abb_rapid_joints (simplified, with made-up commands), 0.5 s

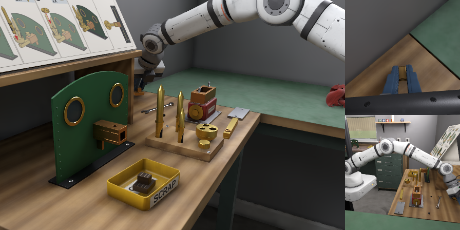R joints 3 59 55 -29 34 -135, 895 -99 859, 54 -30 -79, -48 -88 0, 13. Torso joints 406. Camera 206 720 1132, 52 -79 -33, -82 -57 6
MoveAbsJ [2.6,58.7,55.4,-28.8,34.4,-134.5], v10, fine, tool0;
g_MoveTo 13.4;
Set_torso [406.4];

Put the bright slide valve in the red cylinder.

MoveAbsJ [1.3,45.7,73.3,-54.9,26.2,-114.3], v300, fine, tool0;
g_MoveTo 0.4;
